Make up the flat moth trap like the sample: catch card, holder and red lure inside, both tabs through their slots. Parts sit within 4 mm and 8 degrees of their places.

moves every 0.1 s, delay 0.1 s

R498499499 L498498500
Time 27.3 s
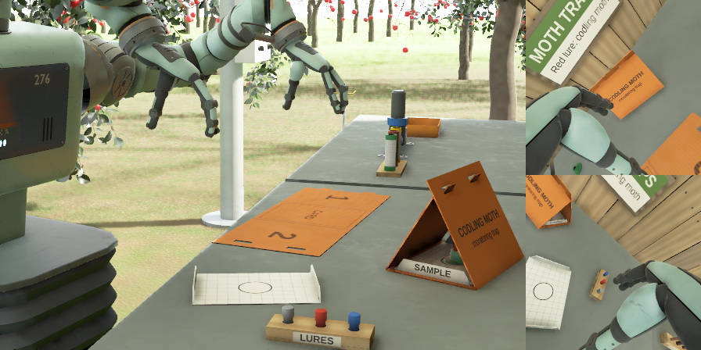C511 R472534522500600500589500454081t513490603i518589604m503590605e437475461 L520536598500600500411500546080t513510603i518411604m503411605e460523663

L499499499
R499500500e501498501 Le499497501
R499499500e501496502 Le497493501
Re501494502 Le496491502
Re502495501 L497498500e497493501
R498498500 Le498496501
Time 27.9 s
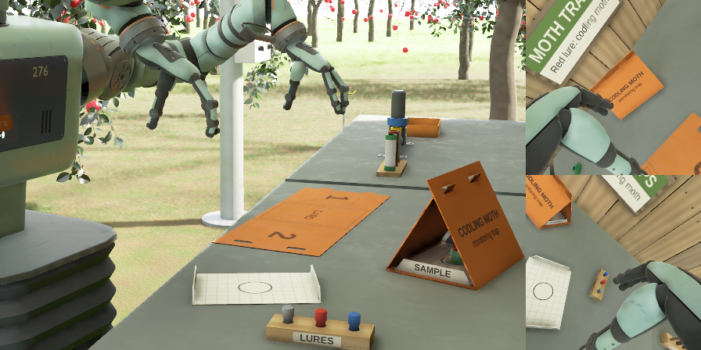C511 R472534522500600500589500454081t513490603i518589604m503590605e437473461 L521536598500600500411500546080t513510603i518411604m503411605e459520664

R499499499
hold
hold
hold
hold
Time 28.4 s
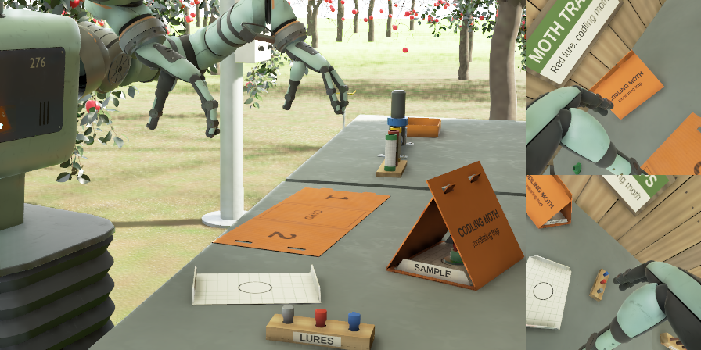C511 R472534522500600500589500454081t513490603i518589604m503590605e437472461 L521536598500600500411500546080t513510603i518411604m503411605e459519664

B500501500
B498506501
B496514501
B494522502
B492530503
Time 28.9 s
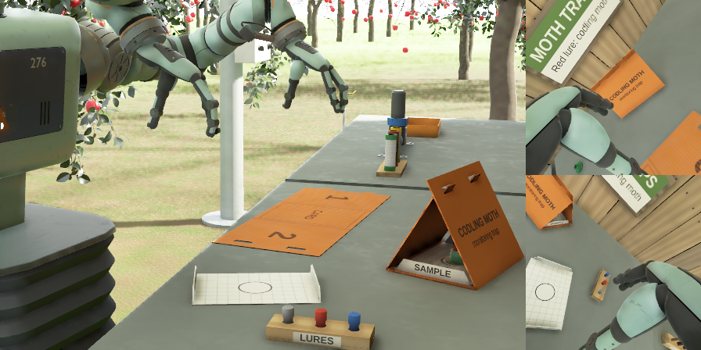C511 R472534524500600500589500454081t513490603i518589604m503590605e438472465 L521536600500600500411500546080t513510603i518411604m503411605e459519667

B490538503
B489545503
B487550504
B485555505
B484559505
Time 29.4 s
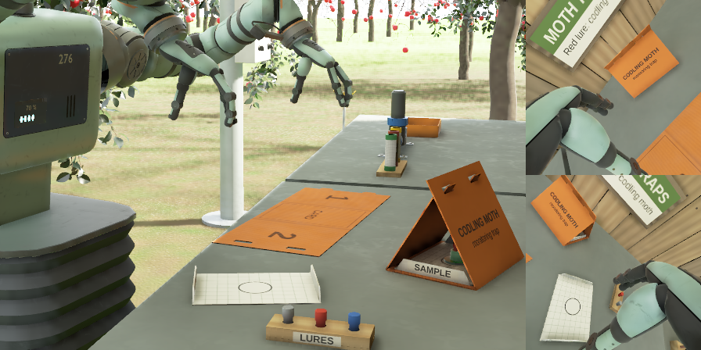C511 R477534548500600500589500455081t513490603i518589604m503590605e444472487 L525536624500600500411500545080t513510603i518411604m503411605e463519690

B483563506
B482566506
B482567506
B483567506
B483566506
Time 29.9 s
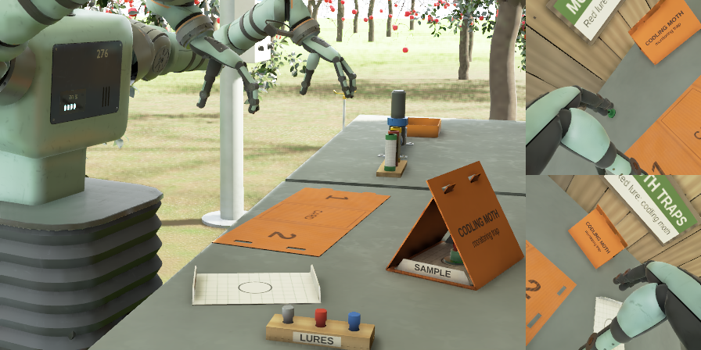C511 R485534586500600500590500457081t513490603i518589604m503590605e453472524 L531536663500600500410500543080t513510603i518411604m503411605e467519727

B483564505
B483561505
B484558505
B486553505
B488547504
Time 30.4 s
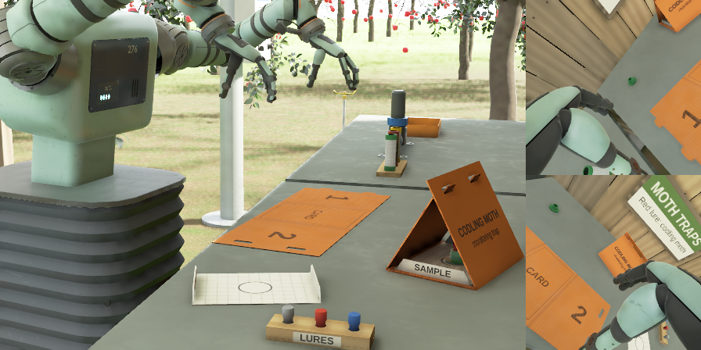C511 R492534623500600500591500459081t513490603i518589604m503590605e461472560 L536536701500600500409500541080t513510603i518411604m503411605e471519764

B489541504
B491535503
B493527502
B495519501
B497511501
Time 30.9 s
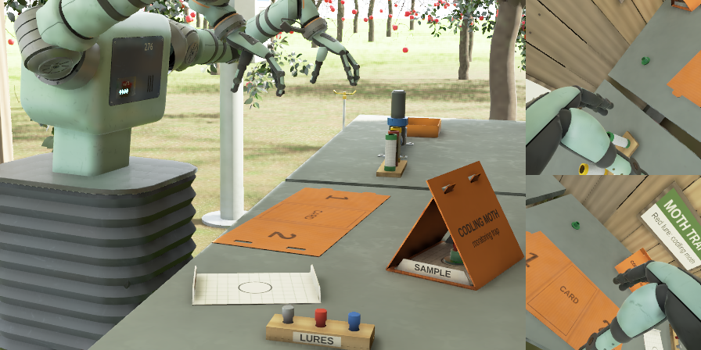C511 R496534646500600500592500460081t513490603i518589604m503590605e465472582 L539536725500600500408500540080t513510603i518411604m503411605e473519786

hold
hold
B500500500
Lm500503500
Li498500500m500520498
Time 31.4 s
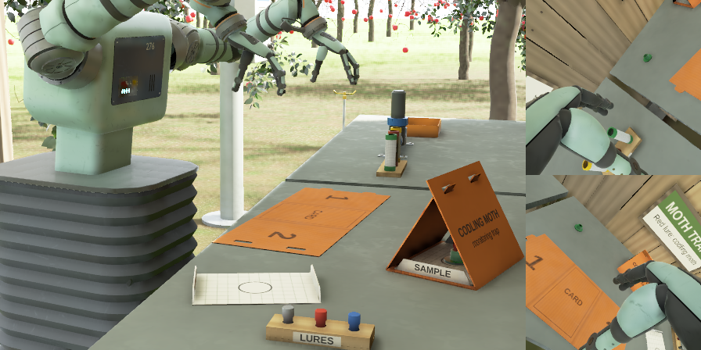C511 R496534648500600500592500460081t513490603i518589604m503590605e466472585 L539536727500600500408500540080t513510603i518411604m503411605e473519789

Li496500500m500543483
Li495500500m501547463
Lm502531463
Lm502512476
hold
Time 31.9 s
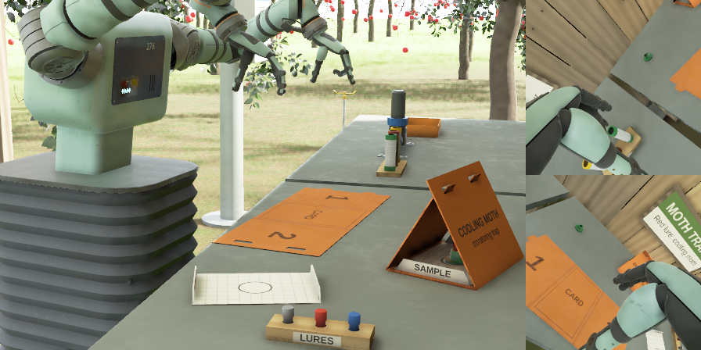C511 R496534649500600500592500460081t513490603i518589604m503590605e466472586 L539536728500600500408500539061t513510603i513412604m505461574e473519790

Lm500501495
hold
Rm500497500
Ri498500500m500480498
Ri496500500m501457483
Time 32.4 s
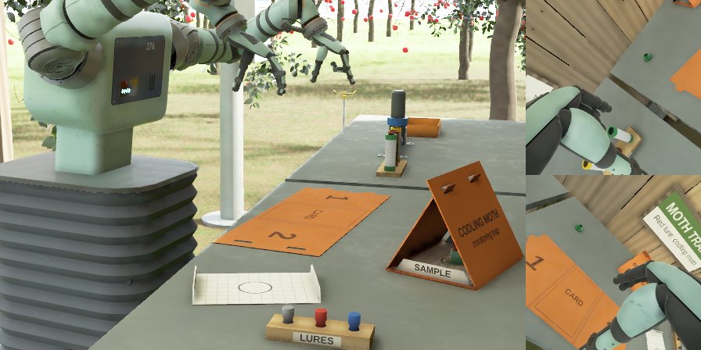C511 R496534649500600500592500460081t513490603i518589604m503589605e466472586 L539536728500600500408500540060t513510603i513413604m505463563e473519789

Ri495500500m502453463
Rm501469463
Rm501488476
hold
Rm500499495
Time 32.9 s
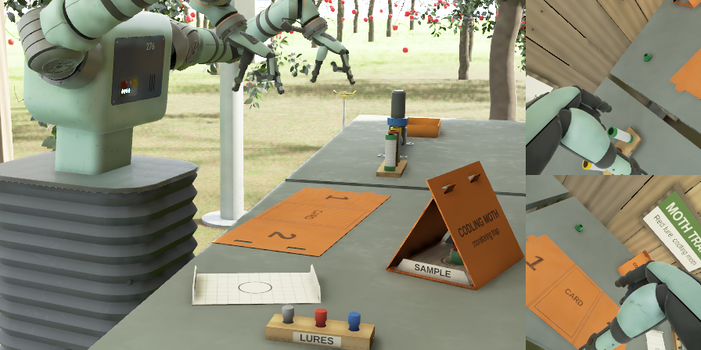C511 R496534649500600500592500460060t513490603i513587604m505538568e466472586 L539536728500600500408500540060t513510603i513413604m505463563e473519789

hold
R498499500501500500500
R496501502503501502500
R494503504507502505500e501504498
R492505508511504507500e500503494
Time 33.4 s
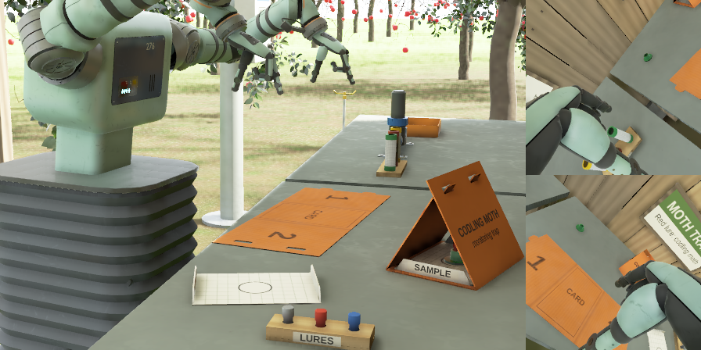C511 R495534649498600502592502460060t513490603i513587604m505537563e466473585 L539536728500600500408500540060t513510603i513413604m505463563e473519789

R489507512516505510500e501507493
R485507516520508513500e502511490
R482504520525511516500e501512489
R480501524529514520500e501516484
R479494528533518525500e500516484
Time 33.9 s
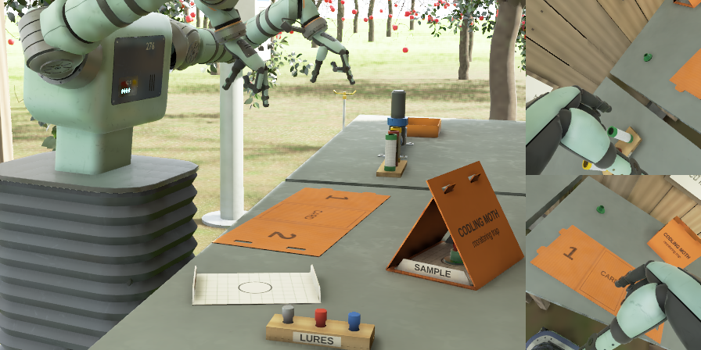C511 R489538659480591535582535455060t513490603i513587604m505537563e467477581 L539536728500600500408500540060t513510603i513413604m505463563e473519789

R480485531536522529500e499518481
R484475531539527534500e498521480
R491463530541531539500e498523479
R502453524542535544500e496524479
R516446515542537550500e495525479
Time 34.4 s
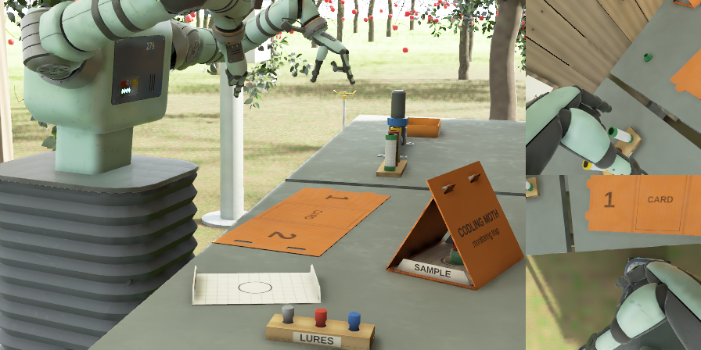C511 R480526677476529592524594476060t513489603i513587604m505537563e466486571 L539536728500600500408500540060t513510603i513413604m505463563e473519790

R532443502543539555500e493527478
R547447486544540559500e492530479
R559456470544540562500
R567472454545540564500
R568490440545540564500
